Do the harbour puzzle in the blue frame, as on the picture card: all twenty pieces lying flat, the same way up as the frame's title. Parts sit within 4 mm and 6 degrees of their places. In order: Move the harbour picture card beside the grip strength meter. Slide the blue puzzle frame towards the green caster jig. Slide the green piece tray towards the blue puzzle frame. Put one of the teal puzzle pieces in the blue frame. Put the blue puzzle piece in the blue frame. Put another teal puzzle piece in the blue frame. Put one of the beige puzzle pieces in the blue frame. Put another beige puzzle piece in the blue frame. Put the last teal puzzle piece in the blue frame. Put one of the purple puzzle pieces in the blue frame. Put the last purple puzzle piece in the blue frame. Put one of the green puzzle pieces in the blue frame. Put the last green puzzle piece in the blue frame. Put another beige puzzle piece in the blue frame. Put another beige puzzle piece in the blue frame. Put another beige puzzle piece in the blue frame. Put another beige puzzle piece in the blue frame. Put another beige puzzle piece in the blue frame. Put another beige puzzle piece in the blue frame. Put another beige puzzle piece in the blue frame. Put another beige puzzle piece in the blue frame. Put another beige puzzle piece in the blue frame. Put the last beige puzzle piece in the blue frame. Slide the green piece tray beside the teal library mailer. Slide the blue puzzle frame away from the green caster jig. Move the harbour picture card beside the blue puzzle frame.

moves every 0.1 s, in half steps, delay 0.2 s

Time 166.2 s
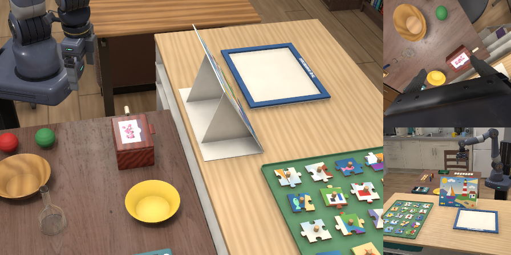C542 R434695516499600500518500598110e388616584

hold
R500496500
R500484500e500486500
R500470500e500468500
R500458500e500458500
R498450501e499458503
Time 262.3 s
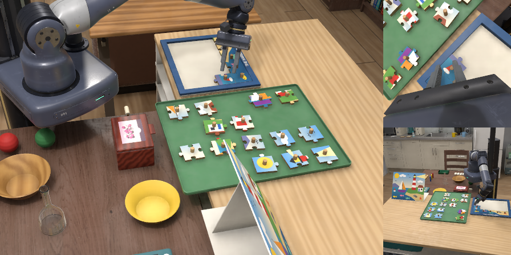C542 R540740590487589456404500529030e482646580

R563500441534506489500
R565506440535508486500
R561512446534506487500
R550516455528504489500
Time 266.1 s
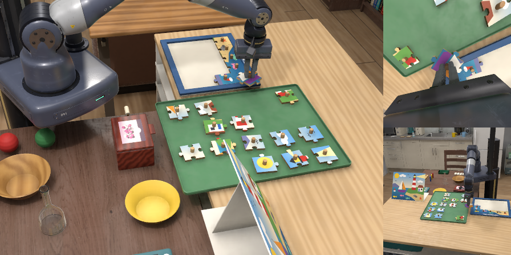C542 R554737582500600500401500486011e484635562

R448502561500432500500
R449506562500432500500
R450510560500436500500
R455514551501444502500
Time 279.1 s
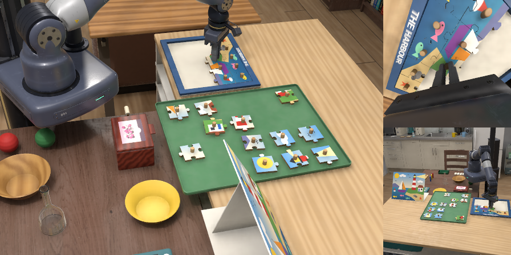C542 R530749623500600500456500410011e474637587

R499502498500500500519
hold
hold
hold
hold
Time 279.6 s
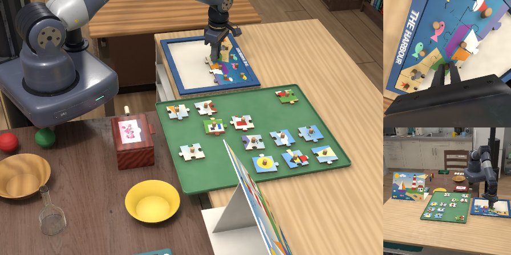C542 R530750623500600500456500410020e474638587

hold
R497490499
R497474499
R504462494
R513458485498498496500
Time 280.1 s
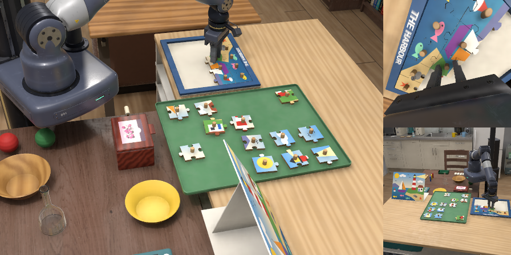C542 R530748623500600500456500410030e473636587

R528462474497496493500
R544472461495496489500
R562480443493494484500
R578488430491492480500
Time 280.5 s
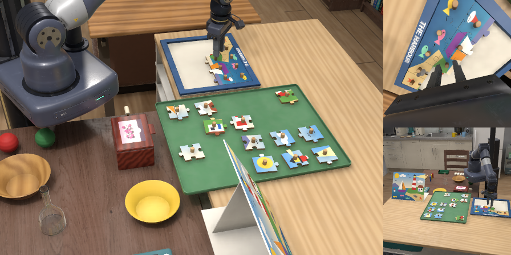C542 R533741620503600499457500410030e473632585

R585492422490490478500
R585496422491490475500
R586498424491490475500
R588498423491490475500
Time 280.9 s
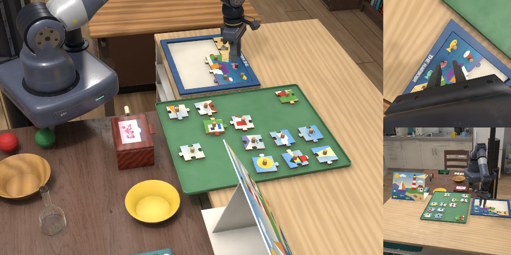C542 R549738606516598493463500407030e476633578

R588502423493492475500
R586506424493492475500
R580510429494492476500
R566514442495492480500
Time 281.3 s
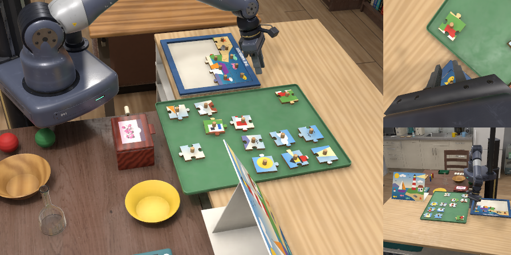C542 R571739587537592489470500405030e483638569

R550516455495494485500
R532518473498496490500
R516514486499498494500
hold
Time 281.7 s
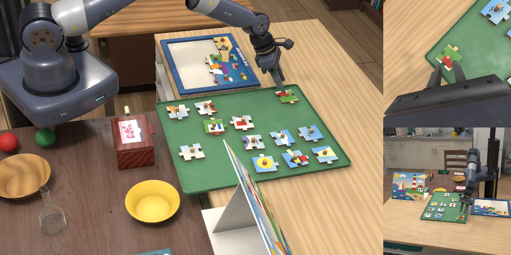C542 R584742575548587487475500403030e488645564

R497500499
hold
hold
hold
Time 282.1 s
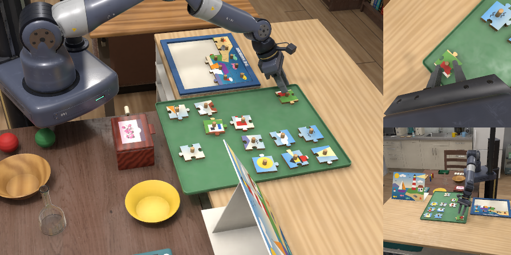C542 R586744574550586488476500403030e488646564

hold
R496498502
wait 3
R505510498
R514520496
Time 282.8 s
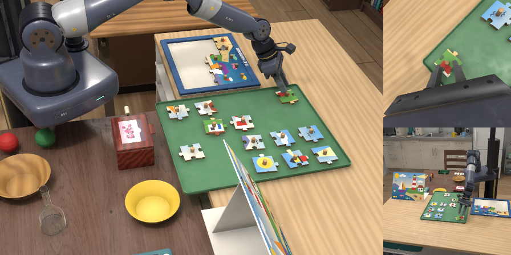C542 R585744574550586487476500403030e488646564

R514522496
R509516496
R505510498
R502506499
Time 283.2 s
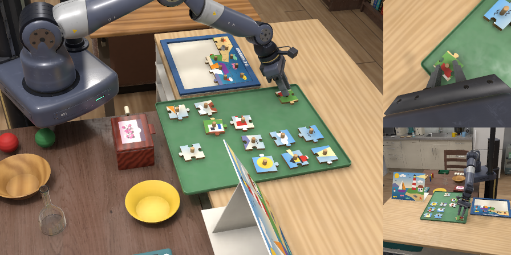C542 R588747574550586487475500403030e489651564

R500502500
hold
hold
hold
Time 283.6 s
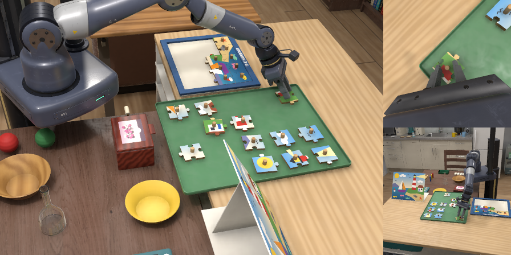C542 R589749573550586487476500403030e490653563

R497498499500500500470
hold
hold
hold
hold
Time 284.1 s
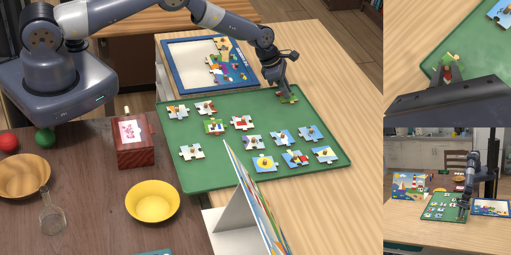C542 R589749573550586487475500403016e490653563

hold
R498488501
R498474501
R493458499500504500500
R485450496500512500500
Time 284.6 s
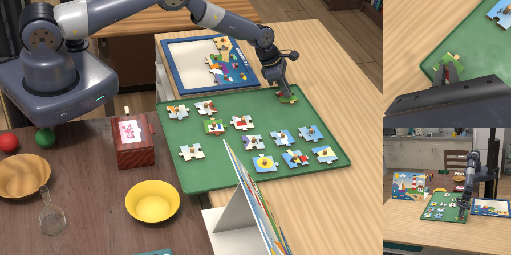C542 R589748573550586487475500403011e490651563

R473450493500524500500
R458464490500536500500
R446476487498550501500
R434486486498560501500
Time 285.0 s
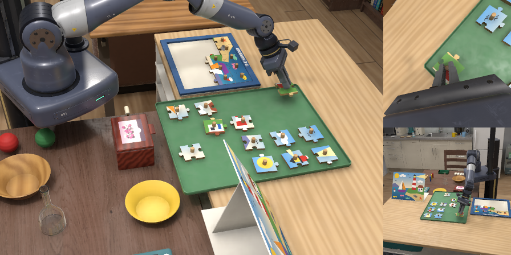C542 R585738572548586481463500407011e486642565

R429490488500568500500
R425494490501572502500
R427494493499570503500
R431496498498570501500
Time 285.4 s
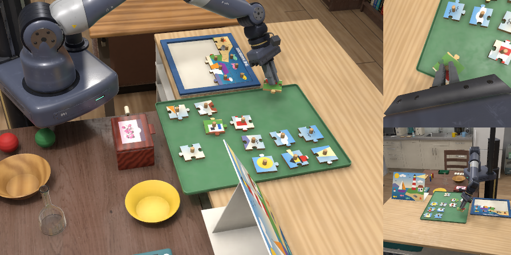C542 R573736570537586464430501429011e484639569

R433498502498570501500
R434500505501570502500
R436498509501570502500
R440500512501572502500
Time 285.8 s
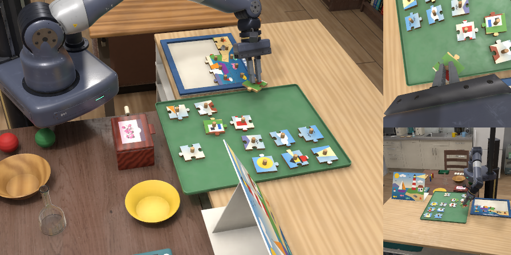C542 R556735570511585449402500480011e483640573

R443500515501570502500
R445500518501570502500
R446500522501570502500
R451500527501570502500
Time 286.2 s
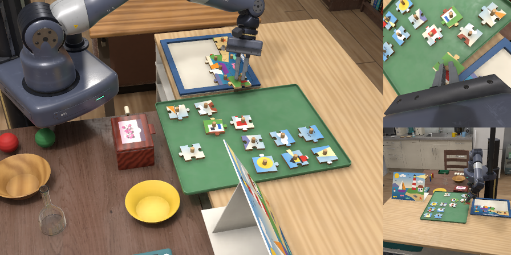C542 R544735573483586451406500533011e484645574

R452500530501572502500
R456498533500570500500
R461498535500568500500
R465498540503570501500
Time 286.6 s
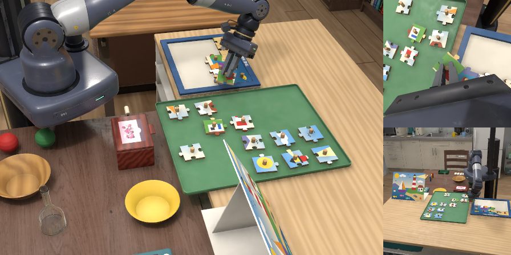C542 R533735580460586467436500577011e485646572

R469498543503570501500
R471498544500570500500
R475498546500570500500
R479498551502570499500
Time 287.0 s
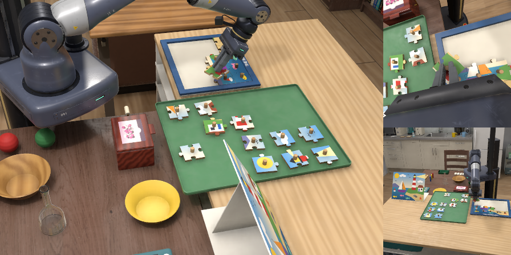C542 R526735589449586491483500599011e485643569

R484498553502570499500
R487498554500570500500
R490498555500570500500
R493500558502570499500
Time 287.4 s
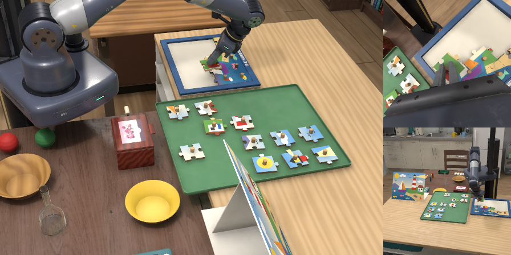C542 R522735600452586518536500593011e483636568

R499500560502570499500
R501498561500570500500
R504500562500570500500
R506502563500570500500
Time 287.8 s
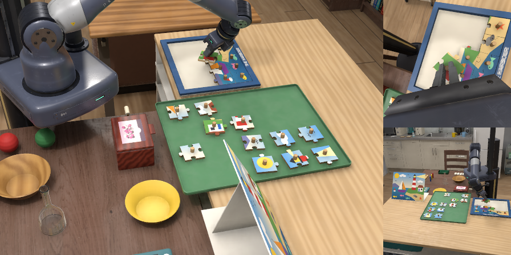C542 R522735613468586540579501562011e479629569

R509504564499568498500
R512508565499568498500
R512512560502564499500
R510518552502554499500
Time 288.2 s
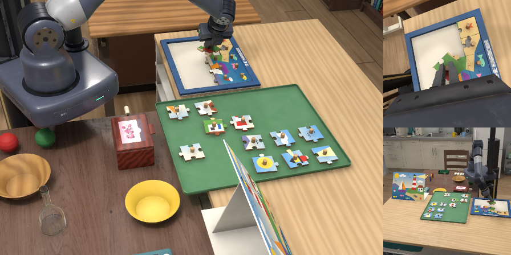C542 R523736626489586550598501520011e475625573

R508518538499538498500
R506516524500524500500
R503512512500514500500
R500508504
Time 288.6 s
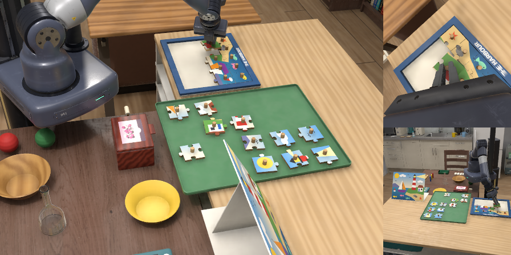C542 R526740638511586550597500478011e471626581

R498502501500502500500
R500500500
hold
hold
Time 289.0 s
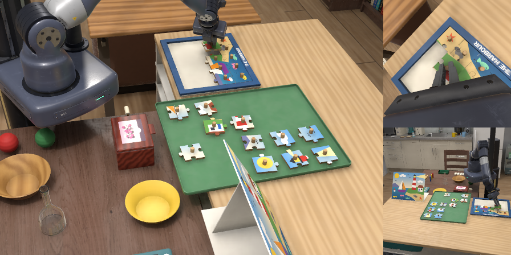C542 R527742639513586549596500473011e471627582

hold
hold
hold
R498498496
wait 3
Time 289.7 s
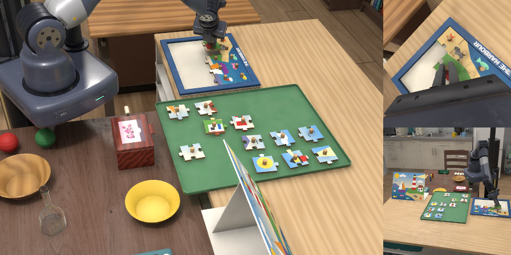C542 R527742639513586549596501473011e471627582

R499512498
R499522498
R500520500
R500512500501502497500
R497510499
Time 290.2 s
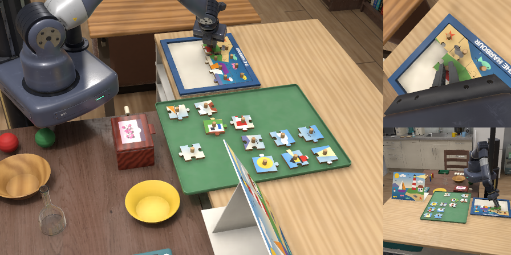C542 R527746639513586549596501473011e472630582

R497508499500500500500
R499510498
R499512498
hold
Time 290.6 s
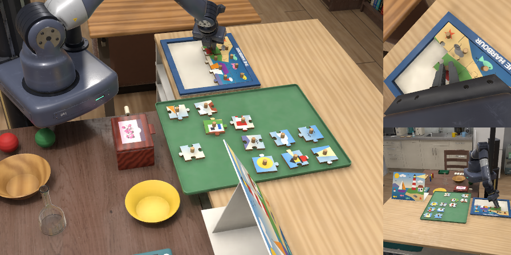C542 R527748639514586549596500472011e473631583

hold
R497502499500500500519
hold
hold
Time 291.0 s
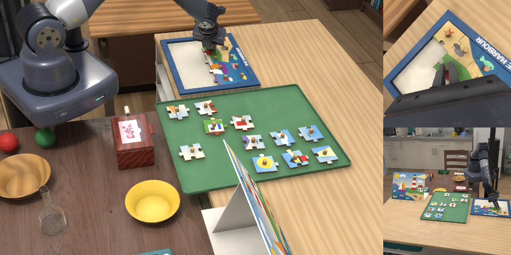C542 R527748639514586550596500472011e473631583

hold
hold
hold
R499490498
R499476498
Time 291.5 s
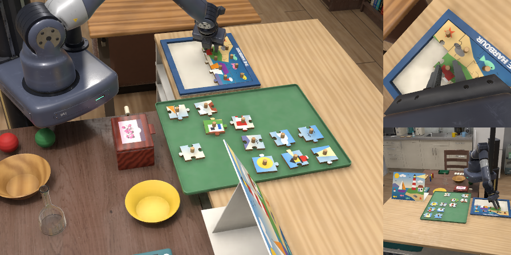C542 R527749639514586549596500473030e473632583

R499462492500498500500
R497458479498492501500
R497462460494486501500
R497472435490478502500
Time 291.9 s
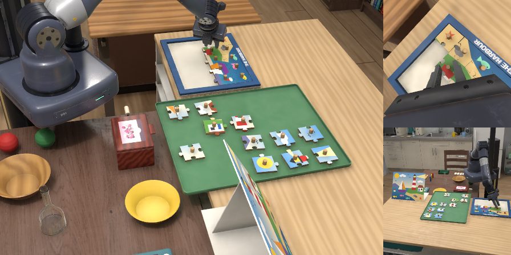C542 R527743638513586549596500474030e472628582

R497482411487468501500
R495492391483460501500
R494496380482456499500
R496498375482456499500
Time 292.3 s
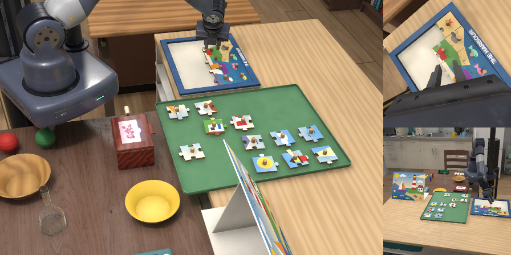C542 R526738619502591542600500497030e473622571

R497498376481456497500
R496500375480456496500
R498500374482456495500
R499502376481456493500
